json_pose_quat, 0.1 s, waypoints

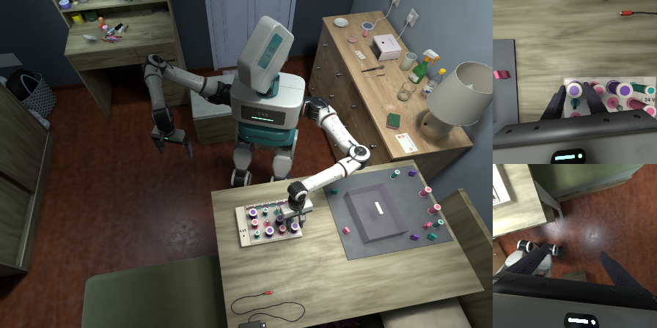R 381 -355 252, 0 0 -100, 0 -100 0, 128. L 556 236 103, 21 13 -97, 50 -87 -1, 45. Base. Camera 1007 124 1375, -49 -12 -86, -22 98 -1
{"right": {"position": [0.381, -0.355, 0.252], "rotation": [0.000, 1.000, -0.001, 0.000], "gripper": 0.128}, "left": {"position": [0.556, 0.236, 0.103], "rotation": [0.034, -0.959, -0.257, -0.117], "gripper": 0.045}, "base": [0.000, 0.000, 0.000]}

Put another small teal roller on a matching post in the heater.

{"right": {"position": [0.380, -0.356, 0.252]}, "left": {"position": [0.554, 0.238, 0.122], "rotation": [0.031, -0.959, -0.256, -0.119]}}
